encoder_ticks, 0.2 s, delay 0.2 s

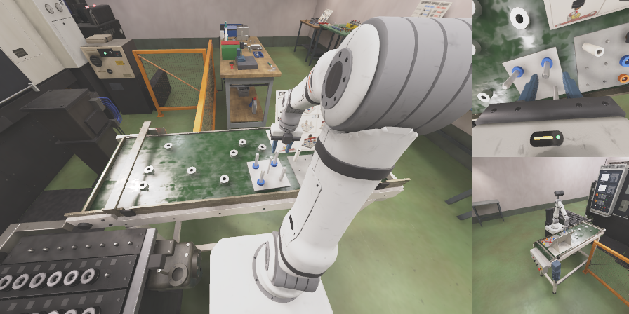R joints 14 7 120 0 53 -6, 455 -95 114, 0 0 -100, -14 -99 0, 46. Torso joints 517. Base. Head -6 48. Camera 2 143 597, 67 -7 -74, -10 -100 0
2204,2131,3409,2050,2652,1984,46,517,0,0,2048,1983,2595

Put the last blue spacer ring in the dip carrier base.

2344,2151,3384,2049,2660,1843,46,517,0,0,2048,1983,2595
